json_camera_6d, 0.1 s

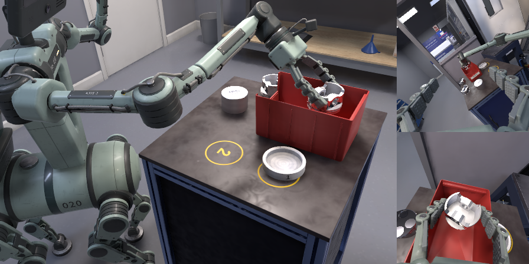R 307 -94 818, 67 74 0, -57 52 -63, 79. L -165 -467 1028, 69 44 -57, -66 72 -23, 116. Camera 561, -7 -81 -59
{"right": {"position": [0.307, -0.094, 0.818], "rotation": [0.469, -0.428, -0.773, -0.575, 0.516, -0.635], "gripper": 0.079}, "left": {"position": [-0.165, -0.467, 1.028], "rotation": [-0.308, -0.537, -0.786, -0.656, 0.718, -0.233], "gripper": 0.116}}

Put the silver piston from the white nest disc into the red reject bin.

{"right": {"position": [0.310, -0.056, 0.846], "rotation": [0.469, -0.429, -0.772, -0.574, 0.516, -0.635], "gripper": 0.069}, "left": {"position": [-0.166, -0.466, 1.028], "rotation": [-0.307, -0.537, -0.786, -0.656, 0.717, -0.234], "gripper": 0.116}}
